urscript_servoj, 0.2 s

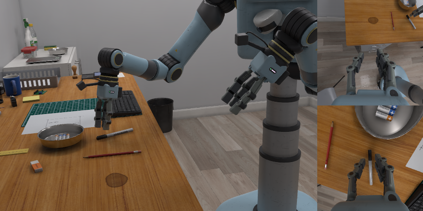R joints 30 27 85 25 -97 -159, 560 -429 42, 25 -3 -97, -39 -92 -8, 28. L joints 46 -7 88 28 -104 146, 622 63 201, 31 -56 -77, -80 -59 12, 36. Torso joints 375. Camera 1383 397 463, -77 -56 -30, -57 82 -5
servoj([0.5188, 0.4707, 1.4905, 0.4375, -1.6908, -2.7690]) # right
rq_move(186) # right
servoj([0.7963, -0.1285, 1.5288, 0.4885, -1.8189, 2.5485]) # left
rq_move(166) # left
set_torso([0.375])

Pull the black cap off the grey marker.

servoj([0.6475, 0.4308, 1.2786, 0.4103, -1.7373, -2.8490]) # right
servoj([0.7962, -0.1280, 1.5284, 0.4905, -1.8193, 2.5485]) # left
